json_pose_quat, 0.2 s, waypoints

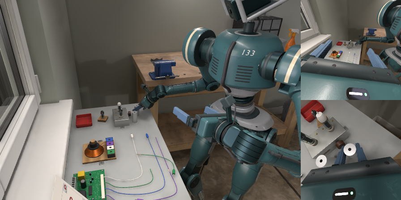R 189 -538 44, 38 -63 -68, -86 -51 0, 30. L 445 80 402, -25 -97 -8, -94 26 -23, 110. Base. Camera 942 442 757, -59 -66 -47, -75 66 0
{"right": {"position": [0.189, -0.538, 0.044], "rotation": [0.197, 0.796, -0.451, 0.351], "gripper": 0.030}, "left": {"position": [0.445, 0.080, 0.402], "rotation": [0.486, 0.380, -0.628, 0.475], "gripper": 0.110}, "base": [0.000, 0.000, 0.000]}

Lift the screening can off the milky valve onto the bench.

{"right": {"position": [0.189, -0.538, 0.043], "gripper": 0.045}}
